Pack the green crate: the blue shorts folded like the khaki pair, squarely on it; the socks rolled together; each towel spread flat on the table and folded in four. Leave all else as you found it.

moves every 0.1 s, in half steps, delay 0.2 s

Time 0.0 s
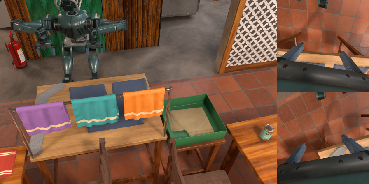C544 R319816683500600501600500508110e256772722 L417819694501600501600499509110e471777743

hold
R500496500 L500496500
R500482500e500482500 L500482500e500482500
R500466500e500464500 L500466500e500464500
R500452500e500454500 L500452500e500454500
R500446500e503452500 L500446500e497452500
R500450500e503456500 L500450500e497456500
R500458500e500460500 L500458500e500460500
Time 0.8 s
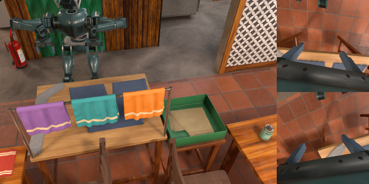C544 R319808683500600501600500508110e257763722 L417811694501600500600499509110e471769743

R500462500e499460498 L500462500e500460500
R500458500e500458500 L500458500e500458500
R500460500e500460500 L500460500e500460500
R500470500e499464498 L500470500e502464499
R500484500e497474500 L500484500e503474500
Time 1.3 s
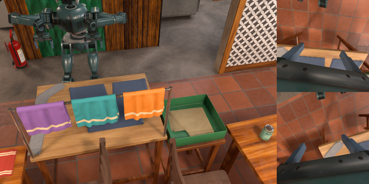C544 R319796683500600501600500508110e257752722 L417799694501600500600499509110e471758743

R500496500
hold
hold
hold
hold
